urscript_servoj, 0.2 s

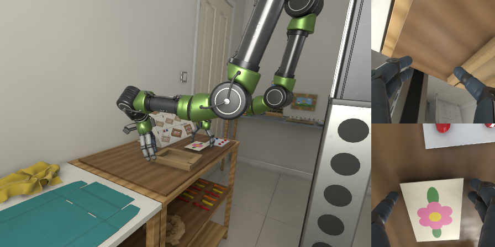R joints 10 1 80 12 -42 161, 521 -287 815, 0 0 -100, -100 -4 0, 113, tips 0 -66 145, 12 64 146, -12 65 147. L joints 9 8 83 43 -90 118, 488 194 893, -26 -16 -95, 51 -86 0, 66, tips 0 42 146, 12 -41 147, -12 -41 147. Torso joints 764. Base. Camera -34 796 1195, 52 -83 -22, -84 -54 6
servoj([0.1831, 0.0126, 1.3967, 0.2085, -0.7312, 2.8140]) # right
rq_move(26) # right
set_thumb([0.000, -0.066, 0.145]) # right
set_index([0.012, 0.064, 0.146]) # right
set_middle([-0.012, 0.065, 0.147]) # right
servoj([0.1617, 0.1430, 1.4411, 0.7584, -1.5628, 2.0614]) # left
rq_move(122) # left
set_thumb([0.000, 0.042, 0.146]) # left
set_index([0.012, -0.041, 0.147]) # left
set_middle([-0.012, -0.041, 0.147]) # left
set_torso([0.764])
set_base([0.000, 0.000, 0.0000])

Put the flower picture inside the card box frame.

servoj([0.1836, 0.0131, 1.3942, 0.2090, -0.7286, 2.8129]) # right
rq_move(41) # right
set_thumb([0.000, -0.061, 0.145]) # right
set_index([0.012, 0.060, 0.146]) # right
set_middle([-0.012, 0.061, 0.147]) # right
rq_move(121) # left
